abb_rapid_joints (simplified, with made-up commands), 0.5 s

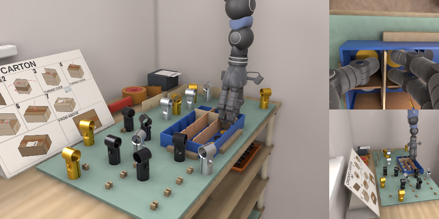R joints 5 119 -94 129 4 -10 83, 99 -696 62, 10 0 -99, 99 8 10, 13, tips 0 -19 176, 15 17 178, -15 17 178. Torso joints 876. Base. Camera 949 -264 470, -70 -60 -38, -65 76 -1
MoveAbsJ [5.3,118.5,-93.8,128.8,4.0,-10.3,82.8], v10, fine, tool0;
g_MoveTo 13.2;
Set_thumb [0.0,-18.5,176.2];
Set_index [15.2,17.4,177.8];
Set_middle [-15.2,17.0,177.6];
Set_torso [875.7];
Set_base [0.0,0.0,0.0];

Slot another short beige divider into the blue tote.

MoveAbsJ [5.1,123.1,-94.7,130.5,4.8,-7.5,82.1], v60, fine, tool0;
g_MoveTo 19.4;
Set_thumb [0.0,-22.3,176.2];
Set_index [15.2,20.3,177.9];
Set_middle [-15.2,20.6,177.6];
